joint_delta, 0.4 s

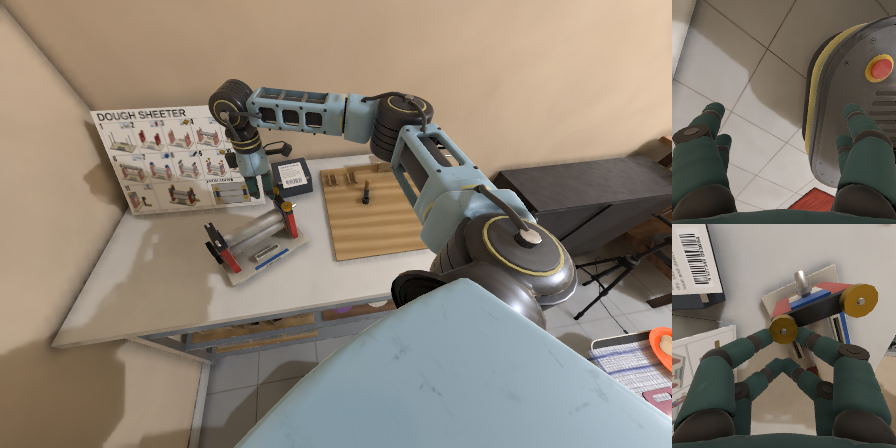R joints 90 41 -87 82 -91 93 69, 547 -217 947, 0 0 -100, -88 47 0, 17, tips 17 -16 130, 19 17 131, -19 3 131, -19 -6 130. L joints -13 22 -45 42 -163 18 -57, 93 291 373, 0 0 -100, 0 -100 0, 112, tips 19 66 131, 19 -66 131, -19 -66 131, -19 66 131. Torso joints 662. Base. Head -44 52. Camera 109 -51 1355, 44 -44 -78, -70 -72 0

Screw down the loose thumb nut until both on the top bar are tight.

R507506492503506498559486t501524489i500467481m500468476r500531477 L498500502501495500502500 B500500500
